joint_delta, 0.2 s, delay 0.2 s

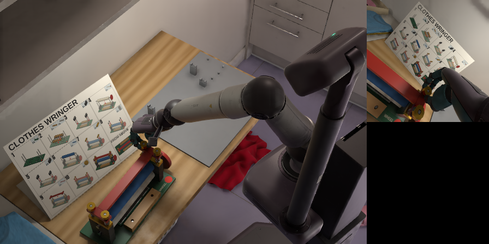R joints -77 33 -45 113 -116 -13 140, 445 313 173, -1 0 -100, 90 43 0, 12, tips 7 35 122, 26 59 124, 3 64 124, -11 43 56, -22 42 51. Torso joints 710. Base. Camera -411 837 1534, 49 -39 -78, -62 -78 0

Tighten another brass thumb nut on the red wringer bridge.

R333632295483476413746489t519536481i495485494m502480490r500500500l501500500 B500500500
